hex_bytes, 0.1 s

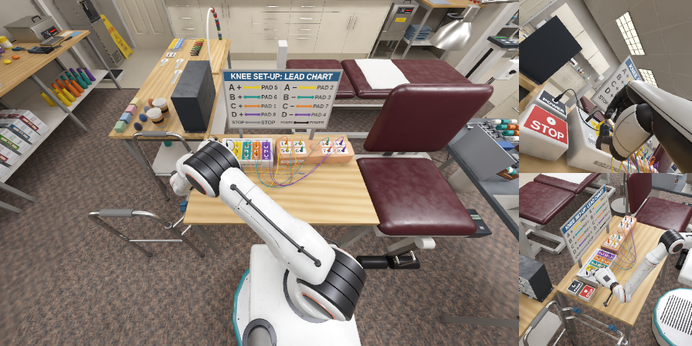R -212 742 665, 39 70 60, 15 -69 71, 2, tips 24 49 155, 26 84 156, 8 61 105, -14 57 94, -30 55 85. Base. Head 0 54. Camera 858, 0 81 58, 100 0 0

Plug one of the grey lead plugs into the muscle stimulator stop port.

7C87E07F48518038B2FC1800800800800800800800800800800800800800800800800800800800800
